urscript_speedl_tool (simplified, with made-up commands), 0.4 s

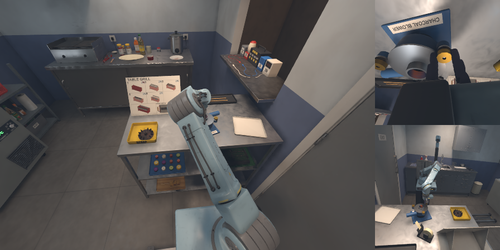R 81 601 640, 0 100 0, -90 0 -43, 24. Base. Head -6 44. Camera 1583, 0 70 72, 100 0 0

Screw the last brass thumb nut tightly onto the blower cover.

speedl(in_tool([0.024, 0.009, 0.000, -0.01, 0.00, 2.08]), a=5)
rq_move(190)
set_base([0.000, 0.000, 0.000])
set_head([0.00, 0.00])
